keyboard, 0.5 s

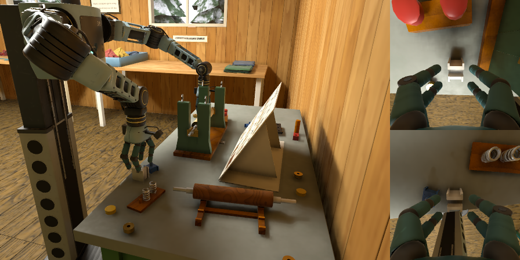R -180 420 800, 0 100 1, -41 0 -91, 49, tips 19 -33 131, 19 33 131, -19 32 131, -19 -33 131. L 46 420 1377, 0 100 0, -26 0 -97, 49, tips 19 33 131, 19 -33 131, -19 -33 131, -19 33 131. Base. Camera 481, 0 36 93, 100 -1 0

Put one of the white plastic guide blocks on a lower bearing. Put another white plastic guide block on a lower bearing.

R> f6 L> d1 f7 s1
